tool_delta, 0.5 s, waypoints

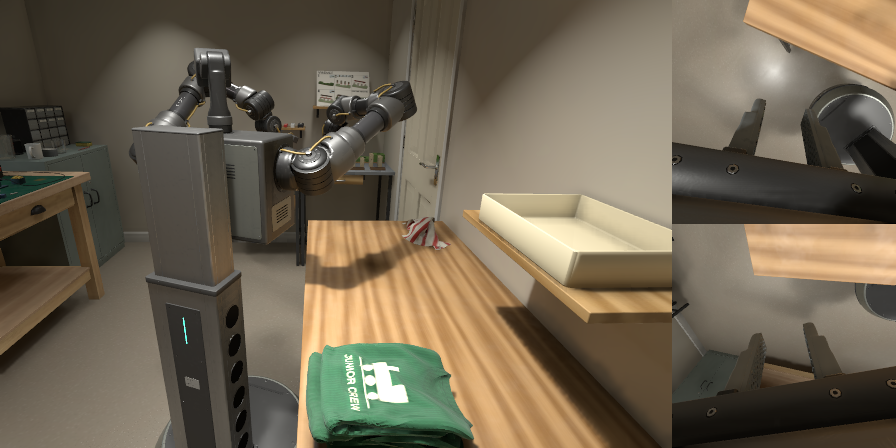R -56 322 1443, -29 92 28, 21 34 -92, 40. L -203 326 1412, 18 96 21, 23 17 -96, 39. Base. Camera 566, 1 34 94, 100 -2 0

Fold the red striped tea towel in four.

R501500501500500500500 L500499501500500500500 B634500500
